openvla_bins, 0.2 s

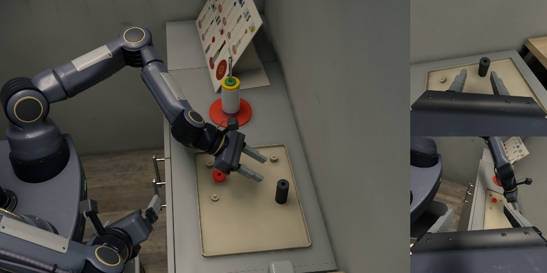R -150 161 931, 9 -25 96, 85 -48 -21, 110. L 144 84 1194, 84 48 26, -23 74 -63, 52. Base. Camera 1074, -4 -65 -76

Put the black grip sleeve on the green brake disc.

128 128 128 128 128 128 255 132 139 122 128 128 128 121 128 128 128
